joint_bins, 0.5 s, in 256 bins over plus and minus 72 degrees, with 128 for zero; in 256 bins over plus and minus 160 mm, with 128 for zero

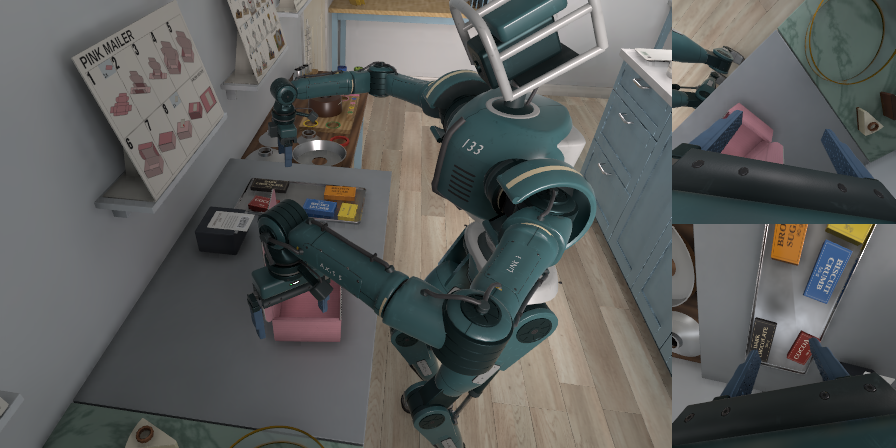R joints 72 66 -71 86 80 -90 5, 487 -435 158, 4 -3 -100, -23 97 -4, 68. L joints 93 52 -86 96 93 -97 -22, 483 266 235, -1 1 -100, 92 39 0, 110. Torso joints 419. Base. Camera 466 807 869, -9 -78 -62, -99 11 0

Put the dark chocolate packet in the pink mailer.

119 121 129 108 124 144 159 157 128 128 128 128 128 128 128 255 128 128 128 128
